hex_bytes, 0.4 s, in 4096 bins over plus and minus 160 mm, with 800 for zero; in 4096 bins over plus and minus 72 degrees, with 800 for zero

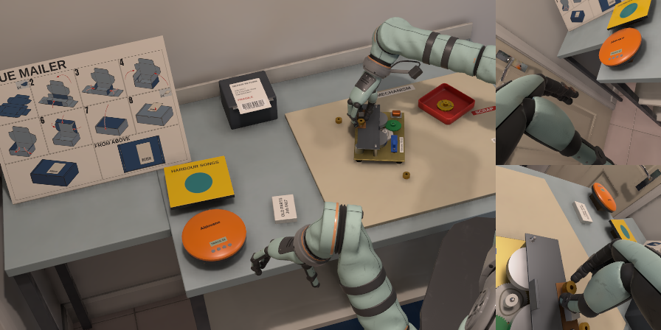R 167 1152 1251, -1 100 0, -79 -1 -61, 9, tips 13 24 104, 13 55 105, 6 37 57. L -16 1028 740, 0 100 0, 92 0 -40, 81, tips 13 10 103, 18 -89 104, 3 -89 105. Base. Camera 1222, -6 71 70, 100 8 0

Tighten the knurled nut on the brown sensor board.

8057FE7FD800800800F757F98398078017BC80680080282B800800800800800800000800800800800800800800800800800800800
